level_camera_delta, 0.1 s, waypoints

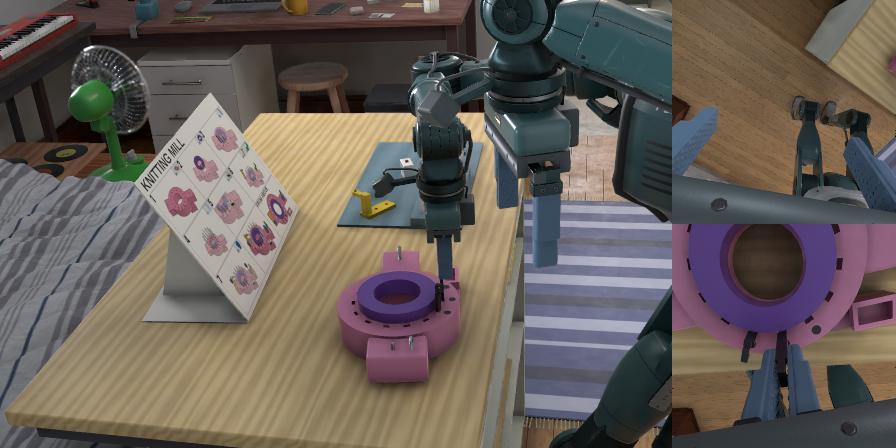R 94 693 1167, 0 100 1, 8 -1 100, 8. L 138 413 766, 0 100 0, -11 0 99, 110. Base. Camera 800, -5 46 89, 100 10 0

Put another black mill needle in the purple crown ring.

R500502500500500500497 L499500501 B500500500
